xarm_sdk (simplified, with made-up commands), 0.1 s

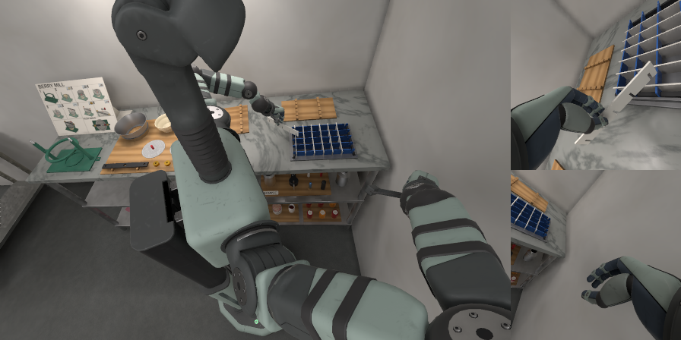R 483 -133 302, 14 8 -99, 85 49 17, 14, tips 13 26 105, 20 53 106, 5 52 106, -9 34 55. L 375 475 87, 0 1 -100, -87 -49 -1, 0, tips 13 -32 105, 20 -45 106, 5 -45 106, -8 -35 53. Base. Camera 85 -301 862, 9 58 -81, 93 -34 -13
right.set_servo_cartesian([482.6, -132.8, 301.8, 170.3, 0.0, 120.1])
right.set_gripper_position(146)
right.move_thumb(12.6, 26.0, 104.9)
right.move_index(20.0, 52.6, 105.6)
right.move_middle(5.0, 52.3, 105.5)
right.move_ring(-8.6, 34.0, 55.4)
left.set_servo_cartesian([374.9, 474.7, 87.5, -179.6, 0.4, -60.8])
left.set_gripper_position(0)
left.move_thumb(12.6, -32.2, 104.9)
left.move_index(20.4, -44.7, 105.5)
left.move_middle(5.2, -44.8, 105.7)
left.move_ring(-8.4, -34.5, 52.6)
base.move(0.0, 0.0, 0.0)

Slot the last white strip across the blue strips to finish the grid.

right.set_servo_cartesian([482.5, -133.0, 301.8, 170.3, -0.1, 120.1])
right.set_gripper_position(149)
right.move_thumb(11.9, 26.1, 105.0)
right.move_index(20.0, 52.7, 105.6)
right.move_middle(4.9, 51.8, 105.5)
right.move_ring(-8.7, 33.9, 54.7)
left.set_servo_cartesian([429.9, 442.7, 87.4, -179.7, 0.4, -71.3])
left.move_thumb(13.1, -36.4, 103.6)
left.move_index(19.9, -41.5, 104.7)
left.move_middle(4.9, -42.8, 104.4)
left.move_ring(-8.4, -34.2, 51.8)
base.move(-0.1, 0.0, 0.0)
